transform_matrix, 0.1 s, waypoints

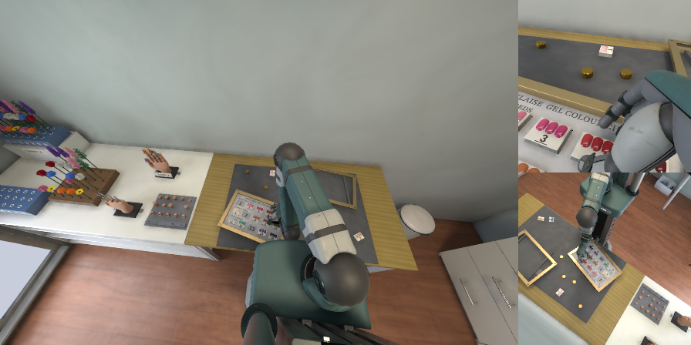R 375 159 47, 16 55 -82, 96 -27 0, 23, tips 15 21 124, 15 73 125, 6 43 74. Base. Camera 11 181 967, 56 6 -83, 11 -99 0
matrix: 0.225 0.961 0.159 0.375 0.791 -0.275 0.546 0.159 0.569 0.003 -0.823 0.047; gripper: 0.023; thumb: 0.015 0.021 0.124; index: 0.015 0.073 0.125; middle: 0.006 0.043 0.074
base: 0.000 0.000 0.000

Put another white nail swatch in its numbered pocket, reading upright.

matrix: 0.283 0.939 0.194 0.395 0.804 -0.343 0.486 0.121 0.523 0.018 -0.852 0.078; gripper: 0.036; thumb: 0.015 0.012 0.124; index: 0.015 0.082 0.125; middle: 0.006 0.043 0.073
